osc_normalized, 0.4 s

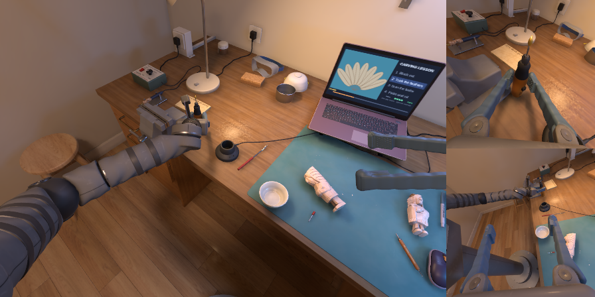R 349 -225 362, 37 81 -46, 83 -51 -23, 124. L 738 153 83, 88 4 -47, 5 -100 0, 31. Camera 97 6 663, 64 5 -76, 8 -100 0

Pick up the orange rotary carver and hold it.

[0.003, 0.000, 0.000, 0.000, 0.000, 0.000, -1.00, -0.001, 0.000, 0.033, 0.000, 0.000, 0.000, 0.99]
